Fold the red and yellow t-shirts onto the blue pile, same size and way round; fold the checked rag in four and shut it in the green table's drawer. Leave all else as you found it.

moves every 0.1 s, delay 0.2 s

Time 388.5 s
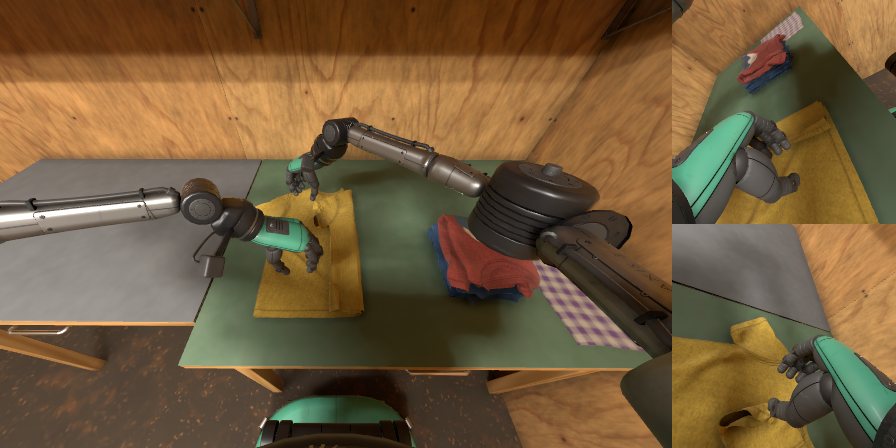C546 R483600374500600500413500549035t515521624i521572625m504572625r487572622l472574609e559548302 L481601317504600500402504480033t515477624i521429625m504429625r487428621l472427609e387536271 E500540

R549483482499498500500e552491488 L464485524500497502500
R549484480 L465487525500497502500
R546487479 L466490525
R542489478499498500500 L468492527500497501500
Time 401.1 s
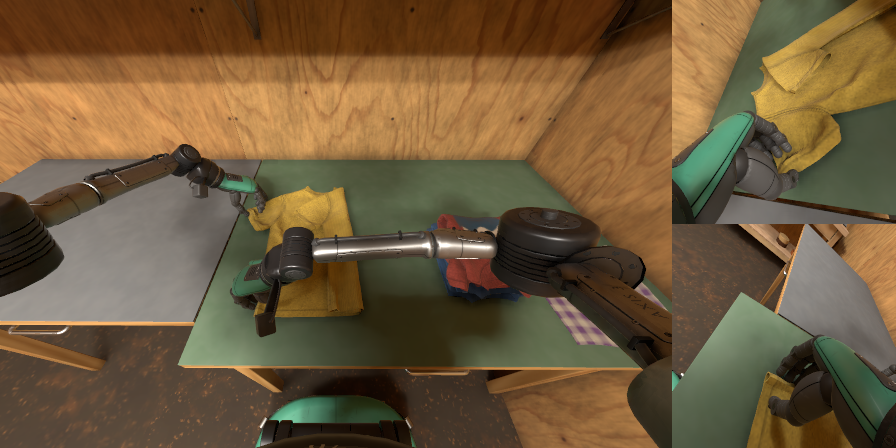C546 R462620304501600500401501517026t515524624i521566625m504565625r487564622l472566609e569561298 L439620377501600501411501454023t515472624i521434625m504434625r487434621l472433609e407549289 E500540

Ri500495500m500495500r500494500l500496500 Lt500496500i500506500m500504500r500504500l500505500
Rt501507500i500495500m500495500r500494500l500496500 Lt500496500i500506500m500504500r500504500l500506500
Rt501507500i500495500m500494500r500494499l500496500 Lt500496500i500506499m500504500r500505500l500506500
Rt501507500i500495500m500494500r500494499l500496500 Lt500496500i500507499m500504500r500505500l500506500
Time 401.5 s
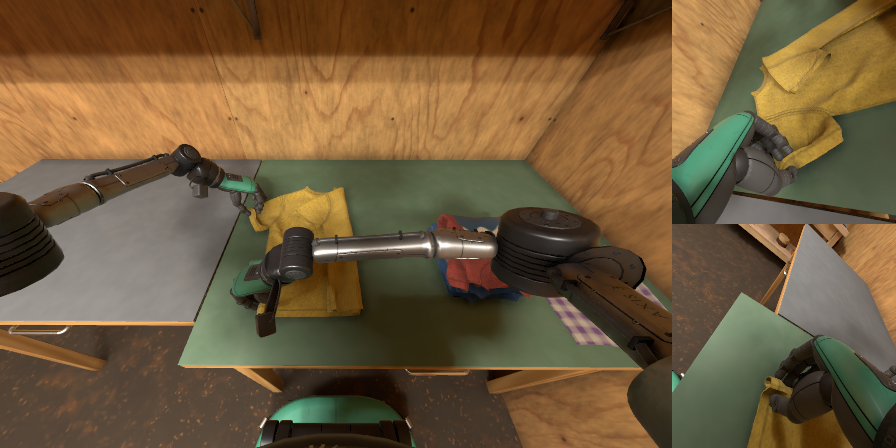C546 R462620304501600500401501517017t514527625i521560625m504558626r487556622l472560609e569561298 L439620377501600501411501454013t515467624i521440626m504439625r487439621l472440609e407549290 E500540

Rt501508500i500495500m500494500r500494500l500496500 Lt500496500i500506500m500504500r500505500l500506500
Rt500503500i500495500m500494500l500495500 Lt500495500i500505500m500504500r500505500l500506500
Rt500503499i500494499m500495499l500495500 Lt500494500i500501500m500505501r500505500
Ri500494499l500495500 Lt500493499i500500499m500505500r500505500
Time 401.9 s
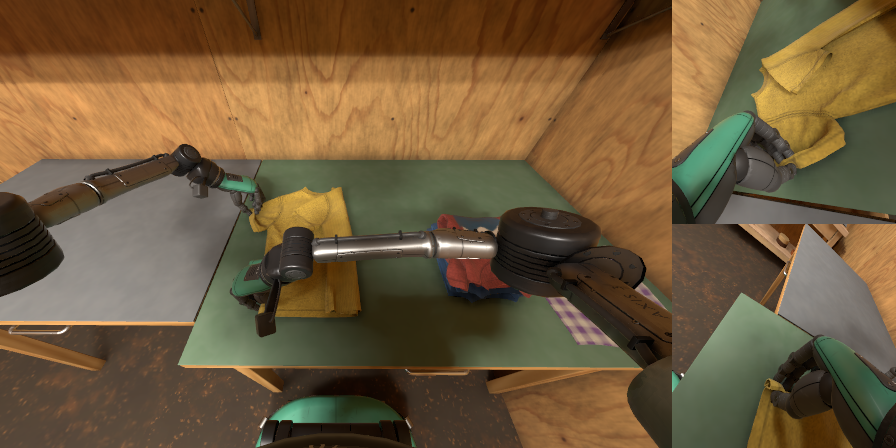C546 R462620304501600500401500517006t515532625i521554626m504552626r487549622l472555609e570561298 L439620377501600501411501454004t515464625i521446626m504444625r487445621l472447610e407549290 E500540

Rt501512497 Lt499491499m501506500r500505500
Rt503524492i499492496m501495497 Lt500495498i500503499m501502499
Rt504533486i498487493m501492495 Lt501484494i500509497m501504497
Rt505534485i498485492m501491495 Lt502473488i499516494m500507496
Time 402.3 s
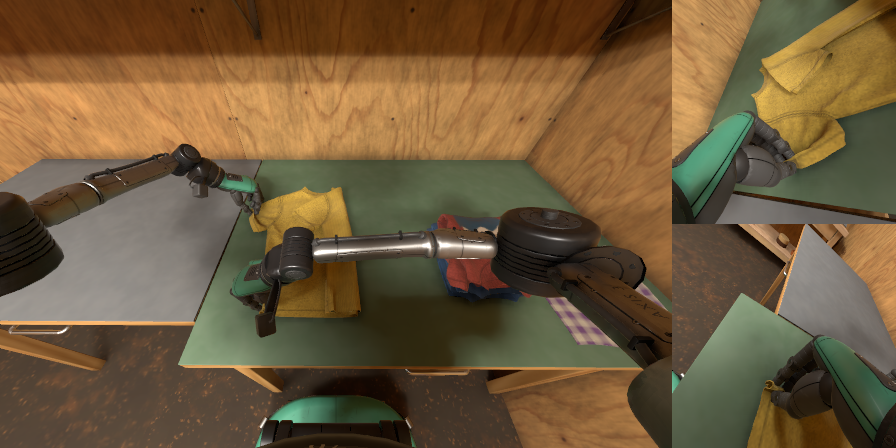C546 R462620304500600500401500517001t514533625i521549625m504548626r487547622l472549609e570561298 L439619377500600501411501454000t516462626i521445626m504447626r487451622l472451609e407549290 E500540

Lt503466483i498519492m500509495
hold
Lm501508496
Rm502490495
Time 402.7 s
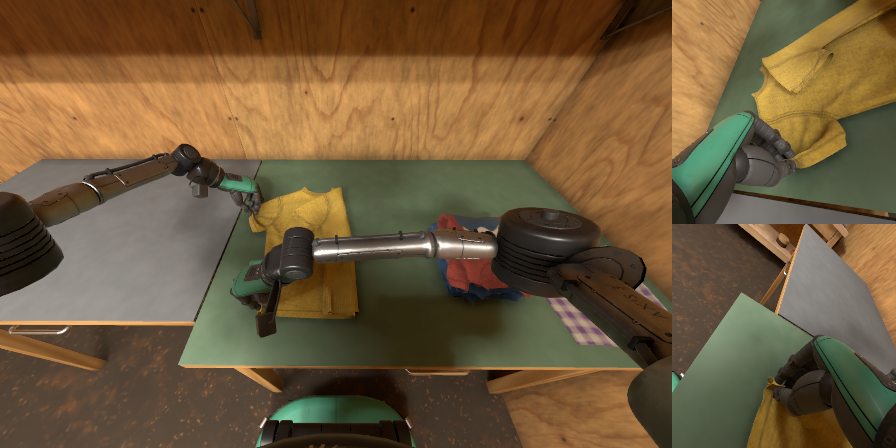C546 R462620304500600500401500517000t515538624i522550625m503549626r487547622l472549609e570561298 L439620377500600501411501454000t516459625i522447626m503449625r487453622l472451609e407549289 E500540

L499505499
R500502500 L499504499
R500500500t503531485 L500501499
R501497500 L500497499
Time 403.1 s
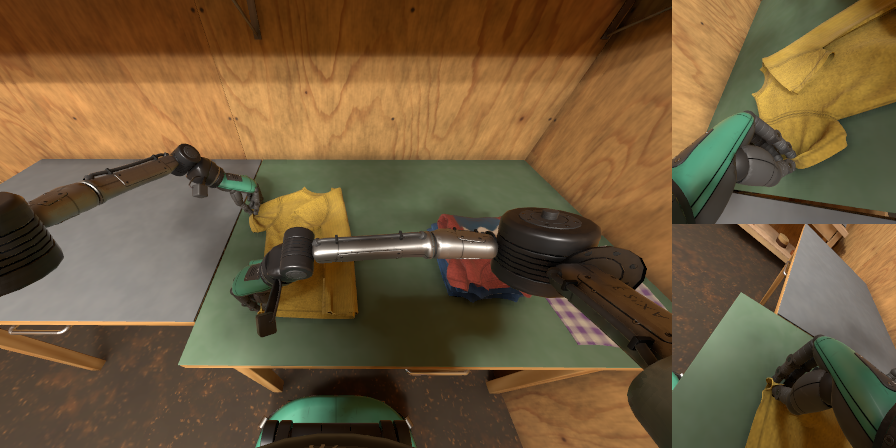C546 R462620304500600501401500517000t516539624i523551625m505549626r487547622l472549609e570561298 L439620377500600501411501454000t516459625i523447626m503449625r487453622l472451609e407549289 E500540

R501493500 L501491499
R502490500 L503486500
R502489499500500501500 L504483500
R503489500 L505483500500500501500
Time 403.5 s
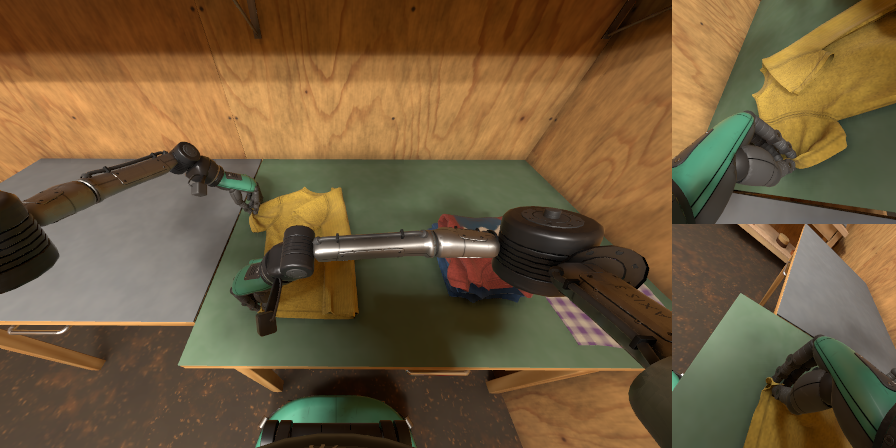C546 R463619304500600500401500517000t516539624i524551625m506549626r487547622l472549609e570561297 L439618377500600500411500454000t516458624i523447626m503449625r487453622l472451609e407548289 E500540

R503490500500500502500 L506484500500500502500
R504491500500500502500 L508485499500500502500
R505492499499500503500 L509485500500500503500
R505493500499500503500 L510485500500500503500
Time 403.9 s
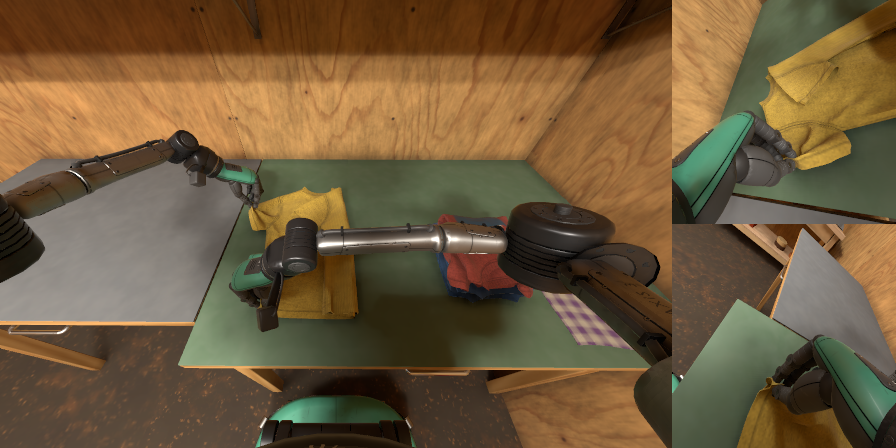C546 R464615304499600500401499517000t516539624i524551625m506549626r487547622l472549609e572559298 L441611377499600500411499455000t516458624i523447626m503449625r487453622l472451609e405545288 E500540

R505494499500500503500 L511486500500500503500e502488503
R505496500 L510488499
R503497500500500501500 L508490500500500501500
R502498500500500501500 L506495499499500501500
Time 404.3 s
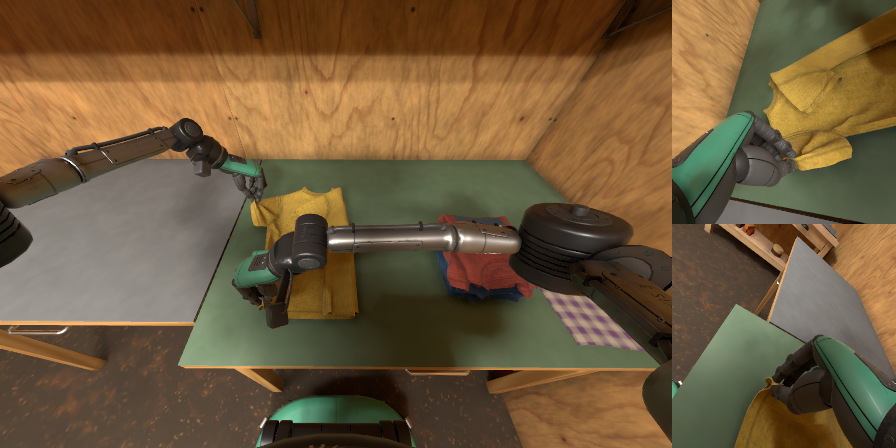C546 R466612304495600500402495517000t516539624i524551625m506549626r487547622l472549609e576559297 L445606377495600500411495454000t516458624i523447626m503449625r487453622l472451609e405541289 E500540

R501499500 L503497500
R501500500
hold
hold
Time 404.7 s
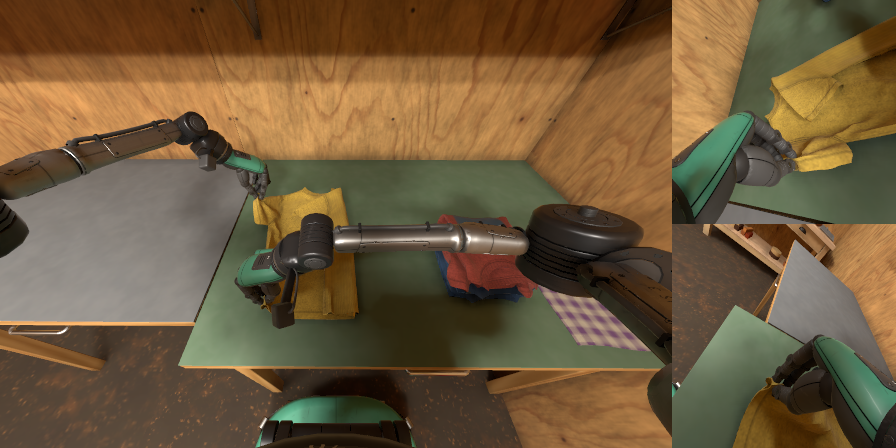C546 R467611304493600500402493517000t516539624i524551625m506549626r487547622l472549609e578559296 L447603377493600500411494454000t516458624i523447626m503449625r487453622l472451609e406539290 E500540

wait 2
R501500500500500501500 L504498500500500501500
R502500500500500502500 L508495500500500502500
R504500500500500503500 L513493501501500502500
R504499500500500504500 L515492501500500503500
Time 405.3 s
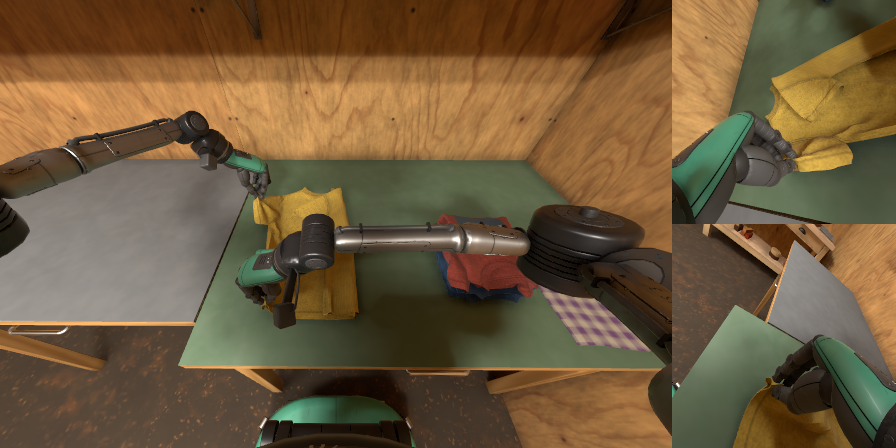C546 R467611304492600500402493517000t516539624i524551625m506549626r487547622l472549609e578559296 L448602377492600500411493454000t516458624i523447626m503449625r487453622l472451609e406539290 E500540

R505500500500500505500 L519492501500500504500
R505500499500500505500 L520492501500500504500
R506500500500500505500 L520494501500500503500
R505500500500500505500 L520495501500500503500e512492508
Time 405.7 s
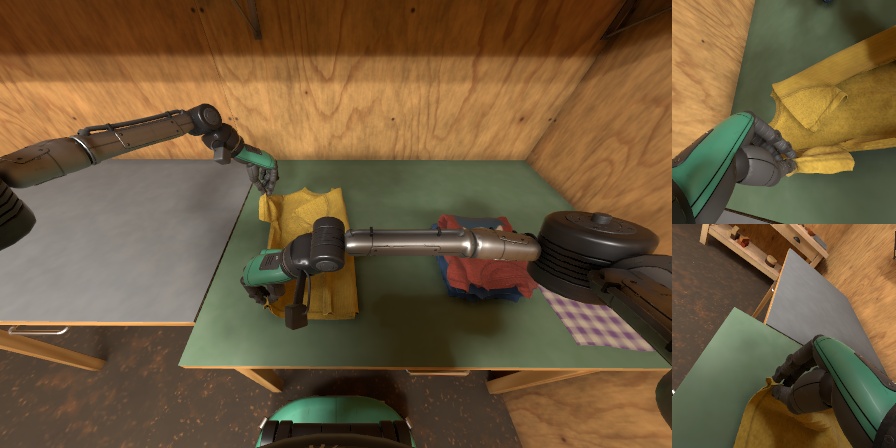C546 R468611304487599500402487517000t516539624i524551625m506549626r487547622l472549609e582560295 L454599377488599500412489454000t516458624i523447626m503449625r487453622l472451609e408536291 E500540

R505501500499500505500 L520498501500500504500
R505501500499500505500 L520500501500500504500
R506501501500500505500 L520502500500501504500
R505501500500500505500 L520504501500500503500
